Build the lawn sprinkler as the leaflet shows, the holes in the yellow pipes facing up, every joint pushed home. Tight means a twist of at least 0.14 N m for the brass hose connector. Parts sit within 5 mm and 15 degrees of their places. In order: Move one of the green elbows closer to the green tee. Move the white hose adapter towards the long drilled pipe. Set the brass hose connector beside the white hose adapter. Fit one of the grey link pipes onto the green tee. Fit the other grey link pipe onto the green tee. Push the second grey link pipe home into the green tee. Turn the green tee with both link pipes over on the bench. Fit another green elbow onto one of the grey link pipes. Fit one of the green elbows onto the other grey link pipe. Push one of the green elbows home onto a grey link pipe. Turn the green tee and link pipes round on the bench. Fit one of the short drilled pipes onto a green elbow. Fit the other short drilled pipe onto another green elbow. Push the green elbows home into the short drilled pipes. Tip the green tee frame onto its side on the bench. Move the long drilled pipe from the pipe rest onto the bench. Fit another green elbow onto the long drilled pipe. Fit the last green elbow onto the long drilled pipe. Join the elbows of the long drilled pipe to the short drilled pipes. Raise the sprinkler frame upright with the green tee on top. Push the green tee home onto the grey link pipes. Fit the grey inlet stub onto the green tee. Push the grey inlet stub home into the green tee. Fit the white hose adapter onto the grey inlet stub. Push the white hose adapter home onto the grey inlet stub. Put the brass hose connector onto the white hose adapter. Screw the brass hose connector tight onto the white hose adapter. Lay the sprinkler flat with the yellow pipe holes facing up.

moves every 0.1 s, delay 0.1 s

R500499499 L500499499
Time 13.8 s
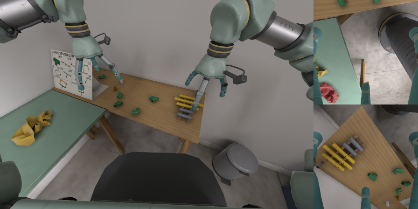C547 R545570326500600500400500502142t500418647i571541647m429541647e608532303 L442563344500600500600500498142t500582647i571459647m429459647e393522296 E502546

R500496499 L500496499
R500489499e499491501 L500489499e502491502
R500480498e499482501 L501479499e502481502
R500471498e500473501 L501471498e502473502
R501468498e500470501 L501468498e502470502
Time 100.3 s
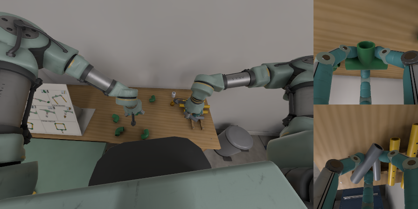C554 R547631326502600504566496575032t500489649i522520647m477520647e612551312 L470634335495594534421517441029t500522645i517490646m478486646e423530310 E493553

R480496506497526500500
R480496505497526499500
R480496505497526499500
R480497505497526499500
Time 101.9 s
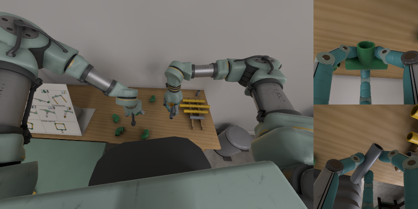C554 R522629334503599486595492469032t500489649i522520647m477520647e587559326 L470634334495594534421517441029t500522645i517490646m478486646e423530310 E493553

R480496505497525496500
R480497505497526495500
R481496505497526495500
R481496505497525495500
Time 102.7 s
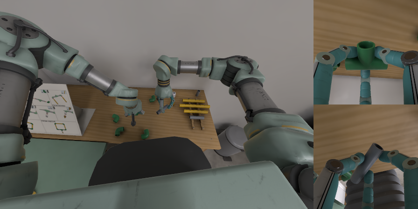C554 R511627338504597478566481428032t500489649i522520647m477520647e575561329 L470634334495594534421517441029t500522645i517490646m478486646e423530310 E493553

R480497505497525493500
R481496505497525493500
R481496505498525493500
R481498505498523493500
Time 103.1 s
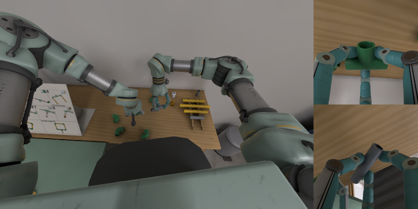C554 R505627339504596473543474413032t500489649i522520647m477520647e568562330 L470634334495594534421517441029t500522645i517490646m478486646e423529310 E493553

R481500504498521493500
R482505503498516494500
R483509501499512496500
R486513499
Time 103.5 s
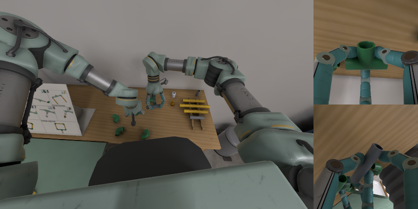C554 R499627341505595470519469407032t500489649i522520647m477520647e560563330 L470634334495594534421517441029t500522645i517490646m478486646e423529310 E493553

R488514498
R492511498
hold
hold
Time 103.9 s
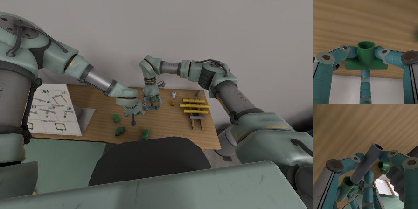C554 R495631341505595469513469406032t500489649i522520647m477520647e555567330 L470634334495594534421517441029t500522645i517490646m478486646e423529310 E493553

hold
hold
Lt501472485i460516469m544523461
hold
hold
R502499499 L501499498
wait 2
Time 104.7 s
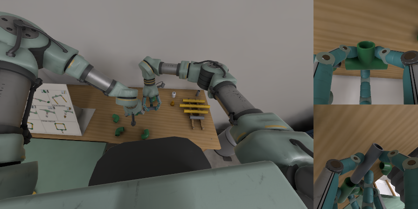C554 R494632341505595469513469406032t500489649i522520647m477520647e556567330 L471634334495594534421517441029t500522645i517490646m478486646e424530310 E493553

hold
hold
R498499499
R496499500
R493499501499499501500
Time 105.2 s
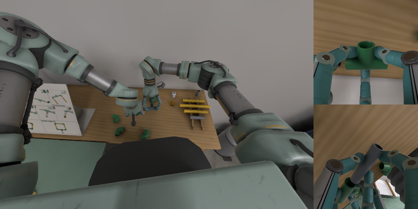C554 R495632341505595469513469406032t500489649i522520647m477520647e556567330 L471634334495594534421517441029t500522645i517490646m478486646e424530310 E493553

R493499502
R495499502500499501500
hold
hold
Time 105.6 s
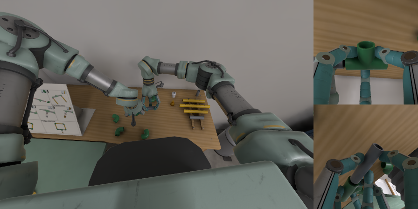C554 R493632342504595468514468406032t500489649i522520647m477520647e553567330 L471634334495594534421517441029t500522645i517490646m478486646e424530310 E493553

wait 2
R500498499500499500500
hold
R499499498
R497499498
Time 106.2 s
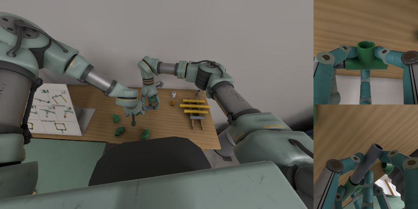C554 R492632342504595469515469406032t500489649i522520647m477520647e553567330 L471634334495594534421517441029t500522645i517490646m478486646e424530310 E493553

R495499498
R494498498
R493498497
R493498497
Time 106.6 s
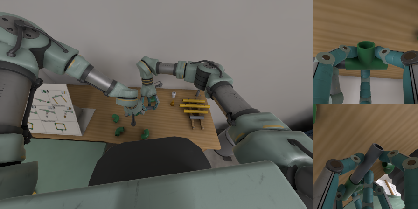C554 R491632342504595469515468406032t500489649i523520647m477521647e551567330 L471634334495594534421517441030t500522645i517490646m478487646e424530310 E493553

R494498497
hold
hold
hold
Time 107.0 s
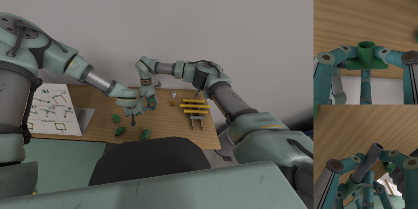C554 R490632342505595469515468406032t500489649i523521647m478521647e550567330 L470634334494594534421517441030t500523645i517490646m478487646e423530310 E493553

hold
R497499498
R495499497
R493499497 L503498499501501499500
R492498497
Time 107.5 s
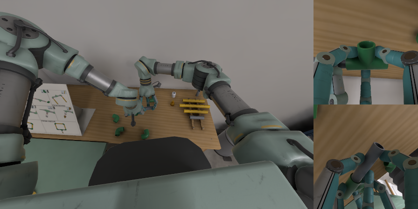C554 R489632341505595469515469406032t500490649i524521647m478521647e549567330 L470634334494594534421516441030t500523645i517490646m478487646e423530310 E493553

R491498497
R491498497 Li460516468m544523460
R491498496
R492498496i495489498 L504498500
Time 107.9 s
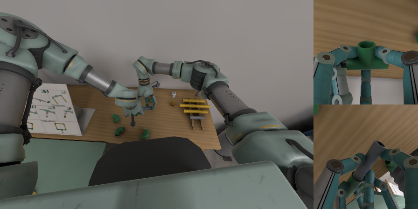C554 R487632341505595469515469406033t500490648i527521648m479521647e547567330 L470634334495594534421517441030t500523645i517490645m478488646e423530310 E493553

R493499496i493489497
R495499496i492489497
R499499497m497490500 L505497500
R502499497
